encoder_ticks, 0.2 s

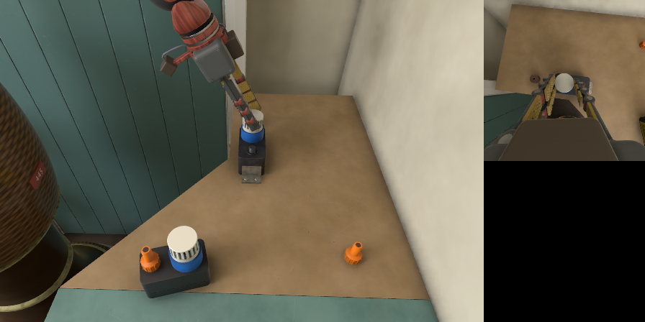R joints -4 13 40 98 1 3 -1, 646 44 109, 44 3 -90, 7 -100 0, 40. Torso joints 268. Camera 592 -479 498, 5 71 -71, 100 -7 0
2003,2191,2507,3158,2054,2085,2042,40,268

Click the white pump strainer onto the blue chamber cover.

2002,2207,2511,3147,2039,2082,2058,31,268
